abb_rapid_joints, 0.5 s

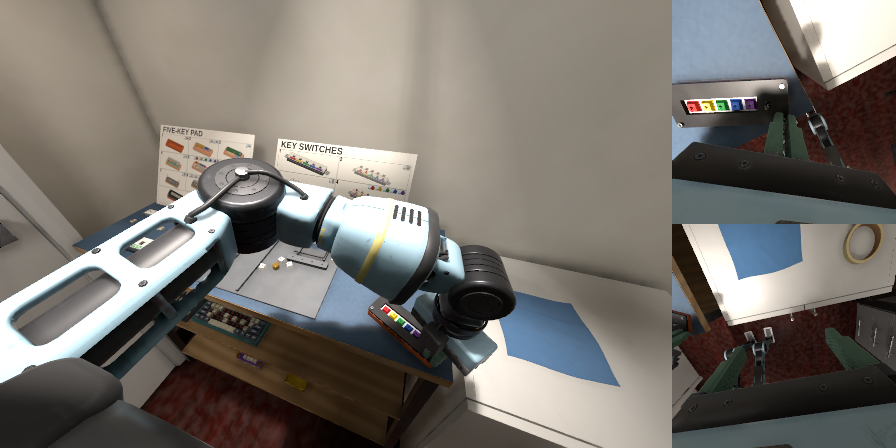R joints -3 114 41 115 -68 89 -141, 415 -378 200, 0 0 -100, 0 -100 0, 110. L joints 123 -1 -104 90 97 -76 45, 425 -82 34, 0 0 -100, -70 -72 0, 5. Torso joints 410. Base. Camera 195 27 470, 76 25 -60, 32 -95 0
T_ROB_R: MoveAbsJ [-3.3,113.8,40.8,115.1,-67.8,89.0,-141.1], vmax, fine, tool0;
T_ROB_R: g_MoveTo 110.0;
T_ROB_L: MoveAbsJ [123.2,-1.1,-104.2,90.2,97.0,-75.6,45.4], vmax, fine, tool0;
T_ROB_L: g_MoveTo 5.2;
Set_torso [409.5];
Set_base [0.0,0.0,0.0];

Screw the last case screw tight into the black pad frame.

T_ROB_R: MoveAbsJ [-3.5,113.8,40.7,115.2,-67.9,88.8,-141.1], vmax, fine, tool0;
T_ROB_L: MoveAbsJ [121.3,-0.8,-102.4,90.0,95.3,-77.4,-17.8], vmax, fine, tool0;
T_ROB_L: g_MoveTo 0.4;
Set_torso [410.7];
Set_base [-0.1,0.1,0.0];
